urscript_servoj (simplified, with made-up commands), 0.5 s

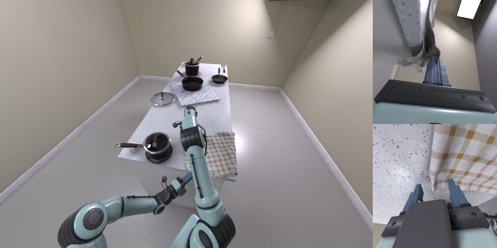R joints 9 38 -47 68 29 73 52, 405 -479 930, 6 20 -98, -96 27 0, 60. L joints -22 66 19 118 -64 -55 -102, 190 -310 933, -14 -99 0, 0 0 100, 2. Torso joints 332. Camera 10 -61 1623, 48 -54 -69, -75 -67 0
right: servoj([0.1532, 0.6711, -0.8270, 1.1823, 0.4975, 1.2777, 0.9010])
right: rq_move(93)
left: servoj([-0.3827, 1.1510, 0.3251, 2.0544, -1.1108, -0.9634, -1.7786])
left: rq_move(250)
set_torso([0.332])

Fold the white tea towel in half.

right: servoj([0.1361, 0.6461, -0.8367, 1.1715, 0.4810, 1.3090, 0.9174])
right: rq_move(123)
left: servoj([-0.3935, 1.1239, 0.3330, 2.0625, -1.0920, -0.9339, -1.7558])
left: rq_move(254)
